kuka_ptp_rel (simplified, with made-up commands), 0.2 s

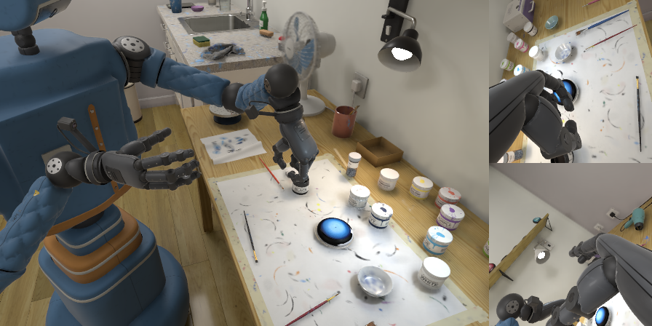R joints 44 20 -54 136 -19 -58 142, 490 38 1067, 37 92 14, 93 -38 3, 96, tips 17 -13 122, 29 106 124, 6 107 125, -18 107 121. L joints 71 33 -37 89 50 -106 26, 610 263 917, -29 5 -95, -95 8 30, 5, tips 18 -31 107, 25 -61 108, 6 -44 74, -13 -40 66. Torso joints 258. Camera 887 -281 1384, -48 65 -59, 81 59 -1

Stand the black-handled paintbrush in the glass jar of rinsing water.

R: PTP_REL {A1 -0.23, A2 0.09, A3 -0.03, A4 -0.15, A5 -0.18, A6 0.28, A7 0.14}
L: PTP_REL {A1 -1.32, A2 2.32, A3 -0.94, A4 3.35, A5 3.47, A6 0.64, A7 10.60}
L: GRIP(8.1)
L: SET_thumb({thumb_x -1.0, thumb_y 1.2, thumb_z 0.9})
L: SET_index({index_x -0.3, index_y -2.4, index_z 0.5})
SET_torso({t1 1.3})
